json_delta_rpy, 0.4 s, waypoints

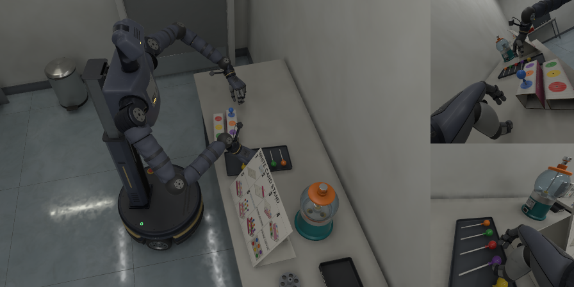R 584 -137 838, 19 33 -93, 87 -50 0, 40, tips 15 20 124, 24 74 126, 7 74 125, -10 40 66, -21 39 59. L 500 272 833, 11 -38 -92, -58 73 -37, 42, tips 15 -18 124, 23 -76 125, 7 -75 125, -10 -40 66, -21 -39 59. Base. Camera 539 -1342 2453, -7 63 -78, 100 4 -6

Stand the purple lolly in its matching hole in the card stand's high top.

{"right": {"position": {"x": 0.2, "y": -0.3, "z": -16.5}, "rotation": {"roll": -0.2, "pitch": -0.1, "yaw": 0.1}, "grip": 0.36, "thumb": {"thumb_x": 0.5, "thumb_y": 6.0, "thumb_z": -0.5}, "index": {"index_x": -0.5, "index_y": -3.5, "index_z": -0.5}, "middle": {"middle_x": 0.0, "middle_y": -2.5, "middle_z": -0.5}, "ring": {"ring_x": 0.0, "ring_y": 0.0, "ring_z": -0.9}, "little": {"little_x": 0.7, "little_y": 0.1, "little_z": -0.8}}, "left": {"position": {"x": -0.1, "y": 0.0, "z": 0.0}, "thumb": {"thumb_x": 0.1, "thumb_y": 0.1, "thumb_z": 0.0}, "index": {"index_x": 0.0, "index_y": -0.9, "index_z": -0.1}, "ring": {"ring_x": 0.0, "ring_y": 0.0, "ring_z": -0.1}, "little": {"little_x": 0.3, "little_y": 0.5, "little_z": -0.3}}}
